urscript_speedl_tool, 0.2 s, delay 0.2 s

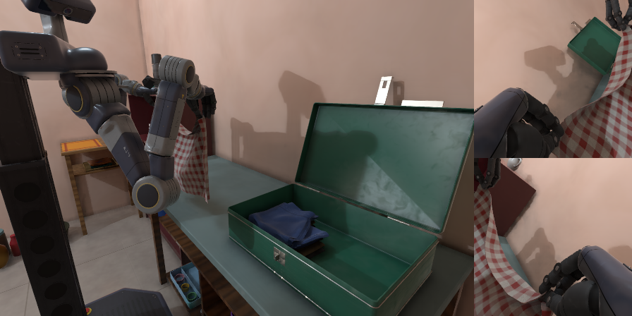R -124 93 830, 8 88 46, 15 -47 87, 0, tips 16 47 121, 26 53 125, 4 54 125, -13 47 122, -28 50 109. L -340 93 1134, 47 88 -7, -87 47 15, 0, tips 15 -51 120, 22 -55 125, 4 -52 124, -13 -49 121, -28 -51 109. Base. Camera 450, -1 28 96, 100 3 0

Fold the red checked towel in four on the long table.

speedl(in_tool([0.001, -0.002, -0.002, 0.00, 0.00, 0.00]), a=5) # right
rq_move(255) # right
set_thumb([0.000, 0.000, 0.000]) # right
set_index([0.000, 0.000, 0.000]) # right
set_middle([0.000, 0.000, 0.000]) # right
set_ring([0.000, 0.000, 0.000]) # right
set_little([0.000, 0.000, 0.000]) # right
speedl(in_tool([0.001, 0.001, -0.002, 0.00, 0.00, 0.00]), a=5) # left
rq_move(254) # left
set_thumb([0.000, 0.000, 0.000]) # left
set_index([0.000, 0.000, 0.000]) # left
set_middle([0.000, 0.000, 0.000]) # left
set_ring([0.000, 0.000, 0.000]) # left
set_little([0.000, 0.000, 0.000]) # left
set_base([0.000, 0.000, 0.00])
